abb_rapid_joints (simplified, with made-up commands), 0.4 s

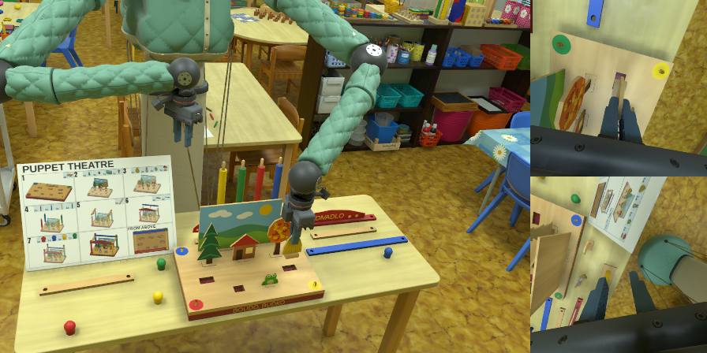R joints 52 43 -72 129 -118 99 136, 543 -109 318, 0 0 -100, -84 -54 0, 32. L joints 71 30 -99 77 76 -69 -40, 857 148 146, 0 1 -100, 100 -1 0, 4. Torso joints 911. Camera 1790 -391 1006, -77 35 -53, 35 93 11
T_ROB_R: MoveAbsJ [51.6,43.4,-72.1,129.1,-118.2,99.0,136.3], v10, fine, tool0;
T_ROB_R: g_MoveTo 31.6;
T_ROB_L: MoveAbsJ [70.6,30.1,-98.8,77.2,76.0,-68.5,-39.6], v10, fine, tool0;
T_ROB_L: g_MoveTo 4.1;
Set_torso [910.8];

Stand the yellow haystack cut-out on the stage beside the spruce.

T_ROB_R: MoveAbsJ [51.6,43.5,-72.1,129.1,-118.3,99.0,136.3], v10, fine, tool0;
T_ROB_L: MoveAbsJ [70.8,22.3,-98.7,75.0,75.4,-69.9,-34.5], v300, fine, tool0;
T_ROB_L: g_MoveTo 0.0;
Set_torso [911.6];
